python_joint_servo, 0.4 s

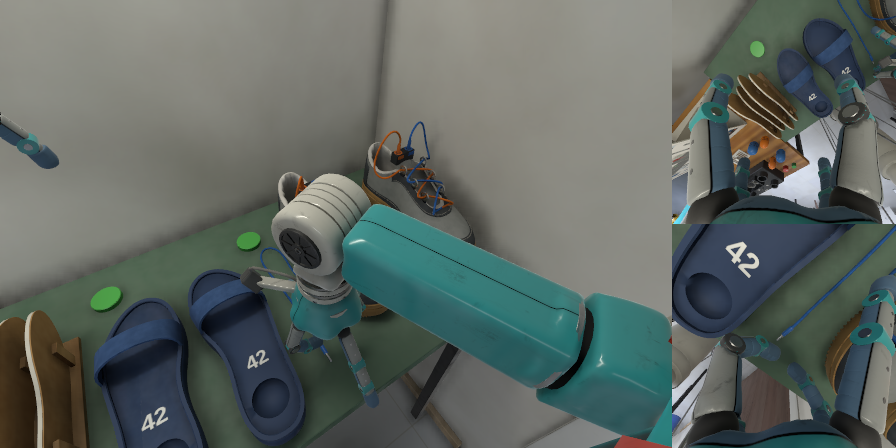R joints -1 -1 -22 95 -1 -95 115, 311 -157 52, 0 0 -100, -4 -100 0, 16, tips 0 -14 111, 96 0 108, 0 15 111, -96 0 109. L joints 74 30 -69 84 -101 89 -23, 479 88 312, 0 0 -100, 0 -100 0, 126, tips 0 73 123, 73 0 123, 0 -73 123, -73 0 123. Torso joints 665. Base. Head -36 44. Camera 142 -48 463, 58 -42 -70, -59 -81 0
right.servo_j([-0.013, -0.013, -0.392, 1.659, -0.012, -1.652, 2.003])
right.gripper.move(0.016)
right.move_thumb(0.000, -0.014, 0.111)
right.move_index(0.096, 0.000, 0.108)
right.move_middle(0.000, 0.015, 0.111)
right.move_ring(-0.096, 0.000, 0.109)
left.servo_j([1.286, 0.524, -1.203, 1.473, -1.767, 1.557, -0.401])
left.gripper.move(0.126)
left.move_thumb(0.000, 0.073, 0.123)
left.move_index(0.073, 0.000, 0.123)
left.move_middle(0.000, -0.073, 0.123)
left.move_ring(-0.073, 0.000, 0.123)
torso.move(0.665)
base.move(0.000, 0.000, 0.000)
head.move(-0.629, 0.775)

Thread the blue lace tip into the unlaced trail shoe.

right.servo_j([-0.013, -0.015, -0.391, 1.610, -0.014, -1.601, 2.002])
right.move_index(0.096, 0.000, 0.109)
